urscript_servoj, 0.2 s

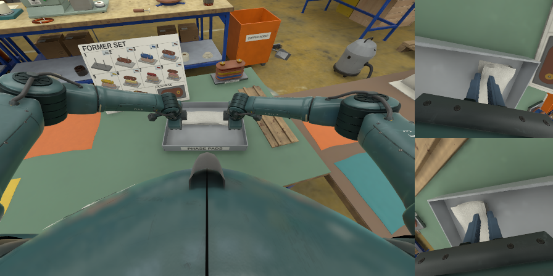R joints 70 22 -101 74 -128 57 -22, 578 -111 865, 41 -1 -91, -91 -1 -41, 16. L joints 79 22 -116 75 -121 48 -17, 579 127 865, 41 0 -91, 91 1 41, 16. Torso joints 504. Base. Head 0 55. Camera 101 0 1420, 57 0 -82, 0 -100 0
servoj([1.2229, 0.3877, -1.7683, 1.2952, -2.2360, 0.9862, -0.3849]) # right
rq_move(218) # right
servoj([1.3752, 0.3860, -2.0238, 1.3135, -2.1031, 0.8332, -0.2886]) # left
rq_move(218) # left
set_torso([0.504])
set_base([0.000, 0.000, 0.0000])
set_head([-0.0016, 0.9616])

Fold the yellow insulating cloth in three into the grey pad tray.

servoj([1.2351, 0.4067, -1.7671, 1.3420, -2.2409, 1.0079, -0.3659]) # right
servoj([1.3926, 0.4042, -2.0234, 1.3602, -2.1131, 0.8520, -0.2672]) # left
set_base([0.000, 0.000, 0.0001])
set_head([0.0002, 0.9611])
